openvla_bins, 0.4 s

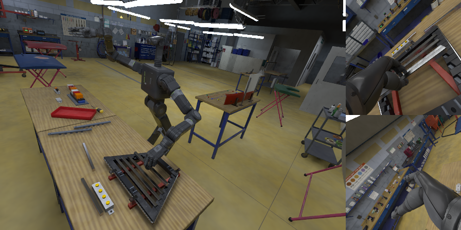R -696 -605 1147, -46 42 -78, -88 -31 36, 96, tips 15 -12 123, 21 106 124, 4 106 125, -13 107 122, -28 104 102. L -128 283 904, -24 90 35, 74 -6 67, 11, tips 15 -37 125, 22 -64 126, 3 -62 126, -10 -40 66, -21 -39 60. Base. Camera 1587, 15 -89 -43

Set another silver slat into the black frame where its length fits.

128 128 128 128 128 128 255 128 128 128 128 128 128 128 128 128 128 128 128 128 128 128 126 139 134 128 129 130 0 128 128 128 128 128 128 128 128 128 128 128 128 128 128 128 128 128 128
